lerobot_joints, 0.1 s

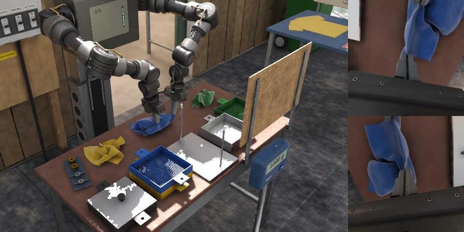R joints 83 7 -114 96 -55 -10 86, 455 -16 73, 1 19 -98, 100 0 1, 2. L joints 89 16 -126 104 -44 -9 83, 456 96 73, 1 -19 -98, -100 0 -1, 2. Torso joints 828. Base. Camera 1512 -998 1049, -58 60 -55, 72 70 1
{"right_j1.pos": 82.7, "right_j2.pos": 7.5, "right_j3.pos": -114.4, "right_j4.pos": 96.3, "right_j5.pos": -54.6, "right_j6.pos": -10.1, "right_j7.pos": 86.2, "right_grip.pos": 2, "left_j1.pos": 88.9, "left_j2.pos": 16.1, "left_j3.pos": -125.5, "left_j4.pos": 104.3, "left_j5.pos": -44.1, "left_j6.pos": -9.1, "left_j7.pos": 83.5, "left_grip.pos": 2, "t1.pos": 828.2, "forward.pos": 0.0, "left.pos": 0.0, "turn_left.pos": 0.0}

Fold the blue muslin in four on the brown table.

{"right_j1.pos": 81.5, "right_j2.pos": 6.7, "right_j3.pos": -115.1, "right_j4.pos": 91.1, "right_j5.pos": -53.3, "right_j6.pos": -8.1, "right_j7.pos": 82.5, "right_grip.pos": 0, "left_j1.pos": 85.9, "left_j2.pos": 16.5, "left_j3.pos": -123.1, "left_j4.pos": 99.0, "left_j5.pos": -45.6, "left_j6.pos": -7.3, "left_j7.pos": 79.3, "left_grip.pos": 0, "t1.pos": 829.6, "forward.pos": 0.0, "left.pos": 0.0, "turn_left.pos": 0.0}
